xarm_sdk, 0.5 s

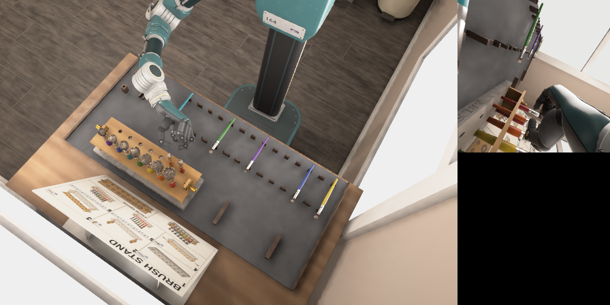R 560 -90 127, 90 35 -26, -36 93 1, 9, tips 17 30 106, 17 64 108, 7 44 74, -10 40 66, -21 39 59. Base. Camera 857 190 1083, -36 -14 -92, -48 88 6
arm.set_servo_cartesian([560.2, -90.1, 126.8, 177.9, 75.0, -161.2])
arm.set_gripper_position(79)
arm.move_thumb(17.3, 29.9, 106.3)
arm.move_index(17.5, 64.2, 108.3)
arm.move_middle(6.6, 43.6, 73.8)
arm.move_ring(-9.7, 40.2, 65.9)
arm.move_little(-21.0, 39.0, 59.4)
base.move(0.0, 0.0, 0.0)

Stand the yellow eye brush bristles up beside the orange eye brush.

arm.set_servo_cartesian([560.2, -86.8, 126.9, 178.7, 74.9, -160.5])
arm.set_gripper_position(78)
arm.move_thumb(17.2, 30.1, 106.3)
arm.move_index(17.4, 63.6, 108.2)
arm.move_middle(6.6, 43.7, 73.7)
arm.move_ring(-9.8, 40.5, 65.4)
arm.move_little(-21.0, 39.2, 59.5)
base.move(0.1, 33.4, -0.1)
